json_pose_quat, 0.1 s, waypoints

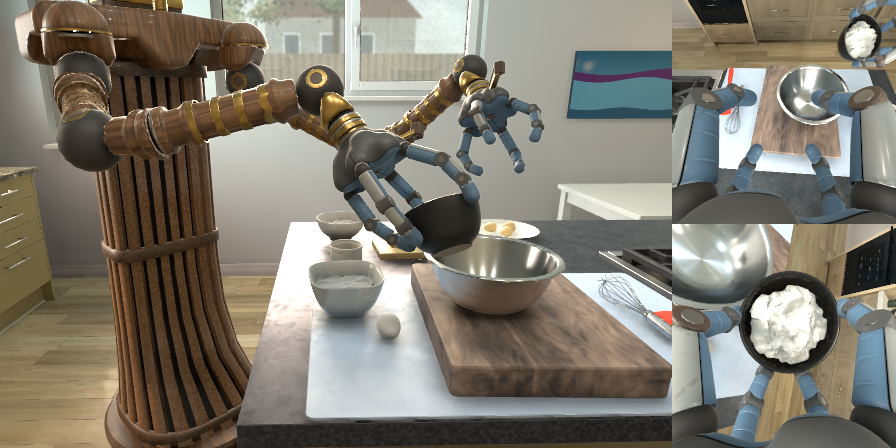R 1005 -86 237, 69 5 -72, 29 -94 21, 86, tips 0 -80 178, 94 5 180, -2 26 185, -23 -2 184. L 950 302 314, 62 -49 -61, -14 -84 53, 109, tips 0 65 179, 64 0 179, 0 -64 179, -64 0 179. Camera 1385 -636 435, -68 68 -28, 71 71 0
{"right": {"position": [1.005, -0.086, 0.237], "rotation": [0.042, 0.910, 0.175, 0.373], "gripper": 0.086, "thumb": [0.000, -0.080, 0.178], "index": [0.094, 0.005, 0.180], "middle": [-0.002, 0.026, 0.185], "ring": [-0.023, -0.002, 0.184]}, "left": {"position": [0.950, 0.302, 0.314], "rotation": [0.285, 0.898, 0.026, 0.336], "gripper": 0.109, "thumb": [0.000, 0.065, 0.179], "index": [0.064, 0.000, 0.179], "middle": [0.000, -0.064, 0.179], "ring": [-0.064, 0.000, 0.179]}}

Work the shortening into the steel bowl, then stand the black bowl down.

{"right": {"position": [1.029, -0.033, 0.246], "rotation": [0.097, 0.858, 0.290, 0.413], "gripper": 0.072, "thumb": [0.000, -0.068, 0.178], "index": [0.083, -0.001, 0.182], "middle": [-0.001, 0.017, 0.182], "ring": [-0.013, -0.004, 0.180]}, "left": {"position": [0.950, 0.303, 0.314], "gripper": 0.110, "index": [0.065, 0.000, 0.179], "middle": [0.000, -0.066, 0.179], "ring": [-0.066, 0.000, 0.179]}}
